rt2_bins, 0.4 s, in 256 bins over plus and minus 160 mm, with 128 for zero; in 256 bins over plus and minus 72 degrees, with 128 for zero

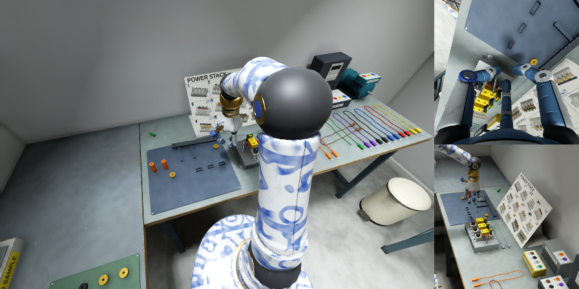R 481 -8 148, 0 -1 -100, 99 15 0, 24, tips 0 -20 147, 18 10 147, -18 10 147. Base. Camera 16 135 690, 64 -13 -76, -20 -98 0

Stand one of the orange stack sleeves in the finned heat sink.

0 134 202 117 128 128 131 212 128 128 128 128 128 128 128 128 128 128 128 128
